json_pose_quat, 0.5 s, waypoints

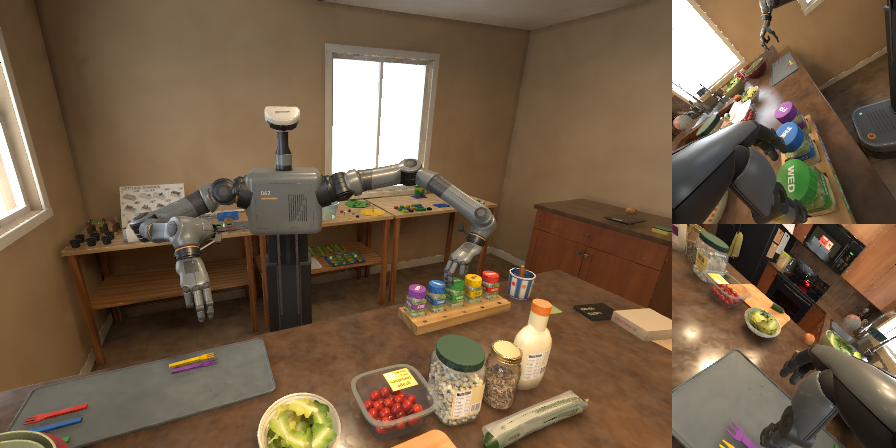R 521 -217 203, 1 1 -100, 94 35 1, 70, tips 17 3 124, 27 90 125, 6 90 125, -13 40 67. L 326 615 145, 0 -1 -100, -49 87 -1, 70, tips 17 -3 124, 27 -90 125, 6 -90 125, -13 -40 66. Base. Camera 1322 38 701, -94 12 -32, 13 99 1
{"right": {"position": [0.521, -0.217, 0.203], "rotation": [0.000, -0.569, -0.822, -0.006], "gripper": 0.070, "thumb": [0.017, 0.003, 0.124], "index": [0.027, 0.090, 0.125], "middle": [0.006, 0.090, 0.125], "ring": [-0.013, 0.040, 0.067]}, "left": {"position": [0.326, 0.615, 0.145], "rotation": [0.001, -0.255, 0.967, -0.006], "gripper": 0.070, "thumb": [0.017, -0.003, 0.124], "index": [0.027, -0.090, 0.125], "middle": [0.006, -0.090, 0.125], "ring": [-0.013, -0.040, 0.066]}, "base": [0.000, 0.000, 0.000]}

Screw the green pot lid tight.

{"right": {"position": [0.521, -0.216, 0.203], "index": [0.028, 0.089, 0.125], "middle": [0.006, 0.091, 0.125]}, "left": {"position": [0.325, 0.615, 0.144], "rotation": [-0.002, -0.501, 0.865, -0.006], "gripper": 0.071, "thumb": [0.017, -0.004, 0.124]}}
